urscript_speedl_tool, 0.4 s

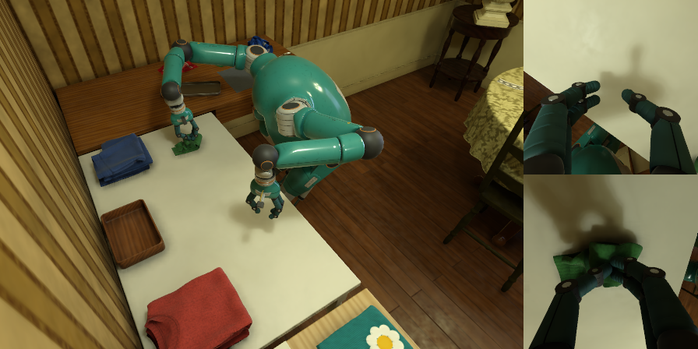R -312 914 1145, 14 99 7, 87 -16 46, 0, tips 0 -7 144, 12 7 146, -12 6 146. L 5 856 692, 0 100 1, -97 0 25, 30, tips 0 24 146, 12 -23 146, -12 -23 147. Base. Camera 958, 0 71 71, 100 1 0

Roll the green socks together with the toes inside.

speedl(in_tool([0.000, -0.001, -0.001, -0.26, 0.00, 0.00]), a=5) # right
rq_move(254) # right
set_thumb([0.000, 0.000, 0.000]) # right
set_index([0.000, 0.000, 0.000]) # right
set_middle([0.000, 0.000, 0.000]) # right
speedl(in_tool([0.000, 0.000, 0.000, 0.00, 0.00, 0.00]), a=5) # left
rq_move(194) # left
set_thumb([0.000, 0.000, 0.000]) # left
set_index([0.000, 0.000, 0.000]) # left
set_middle([0.000, 0.000, 0.000]) # left
set_base([0.000, 0.000, 0.000])
